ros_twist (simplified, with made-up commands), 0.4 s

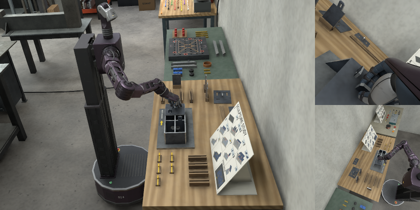R 450 -239 122, 6 0 -100, 100 -3 6, 11, tips 12 27 104, 20 50 106, 5 50 105, -8 34 52, -18 32 46. Base. Camera 476 -1885 1246, -7 83 -56, 100 3 -7

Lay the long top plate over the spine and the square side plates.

twist: {linear: {x: 0.043, y: 0.015, z: 0.078}, angular: {x: 0.02, y: 0.02, z: -0.11}}
gripper: {position: 0.019}
thumb: {thumb_x: 0.000, thumb_y: 0.005, thumb_z: 0.000}
index: {index_x: -0.002, index_y: -0.003, index_z: -0.001}
middle: {middle_x: -0.001, middle_y: -0.001, middle_z: 0.001}
ring: {ring_x: 0.000, ring_y: 0.000, ring_z: 0.002}
little: {little_x: 0.000, little_y: 0.000, little_z: 0.002}
cmd_vel: {linear: {x: 0.000, y: 0.000}, angular: {z: 0.000}}
